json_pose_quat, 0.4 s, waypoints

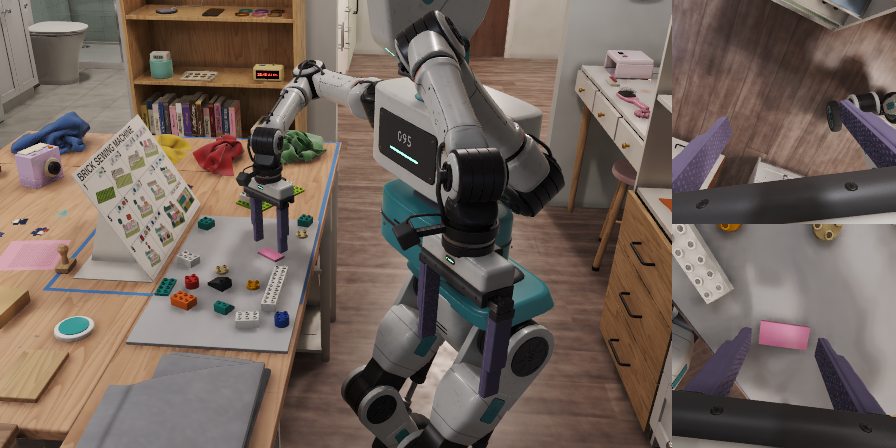R 296 -345 49, 0 0 -100, 34 -94 0, 76. L 355 471 287, 0 0 -100, 0 -100 0, 128. Base. Camera 838 1064 861, -41 -79 -45, -89 45 1
{"right": {"position": [0.296, -0.345, 0.049], "rotation": [0.002, 0.985, 0.172, 0.000], "gripper": 0.076}, "left": {"position": [0.355, 0.471, 0.287], "rotation": [0.001, -1.000, 0.001, 0.000], "gripper": 0.128}, "base": [0.000, 0.000, 0.000]}

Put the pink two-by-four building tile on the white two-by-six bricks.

{"right": {"position": [0.297, -0.346, 0.024]}}
